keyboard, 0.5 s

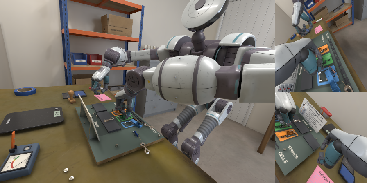R -204 285 770, 0 100 0, -54 0 -84, 3, tips 24 41 133, 27 75 136, 9 54 93. L -41 326 594, -1 100 1, 65 1 -76, 0, tips 23 -49 133, 28 -65 136, 9 -56 79. Base. Camera 357, 3 31 95, 100 -9 0

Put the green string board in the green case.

R> x1 L> thumb -5 20 10 index -4 -21 12 middle 0 1 2
